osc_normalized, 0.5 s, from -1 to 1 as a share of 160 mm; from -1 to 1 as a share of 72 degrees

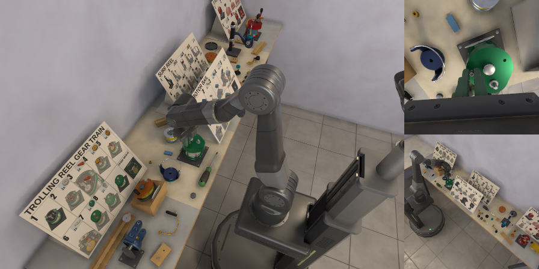R 474 -94 924, 0 1 -100, -28 -96 -1, 8. Base. Camera 150 523 1822, 24 -59 -77, -92 -38 0

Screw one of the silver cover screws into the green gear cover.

[0.000, -0.001, -0.041, 0.000, 0.001, -0.021, 1.00, 0.000, 0.000, 0.000]
